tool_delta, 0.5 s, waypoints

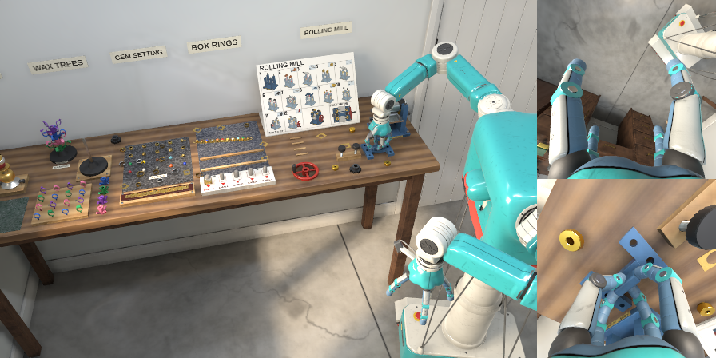R 379 1221 1529, 1 100 -1, -19 1 98, 7, tips 0 -10 123, 23 0 122, 0 11 123, -24 0 122. L 323 1025 692, -1 100 0, 13 0 99, 126, tips 0 73 123, 73 0 123, 0 -73 123, -73 0 123. Base. Camera 1252, -3 67 74, 100 5 0

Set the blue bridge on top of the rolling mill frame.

R473498388501501500493t500526480i465500476m500466470r535500477 L500500500500500500500 B500500500
